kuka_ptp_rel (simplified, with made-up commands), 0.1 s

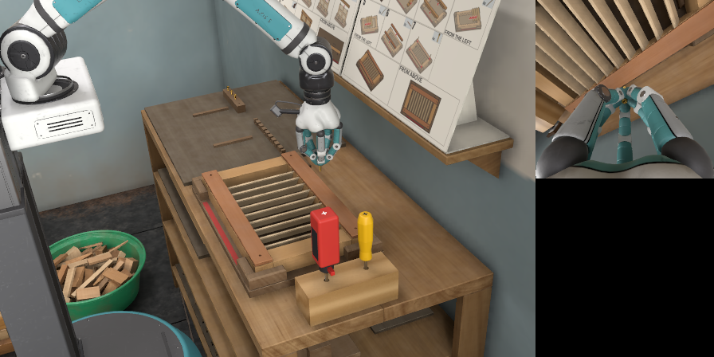R joints 22 49 86 1 45 -23, 623 -225 146, 0 1 -100, 100 1 0, 0, tips 0 -7 145, 7 -2 146, 5 6 145, -4 7 145, -7 -3 145. Torso joints 752. Base. Camera 105 -1463 882, 26 83 -50, 94 -34 -8

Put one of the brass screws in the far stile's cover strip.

PTP_REL {A1 2.29, A2 1.61, A3 -3.31, A4 0.01, A5 1.71, A6 -2.29}
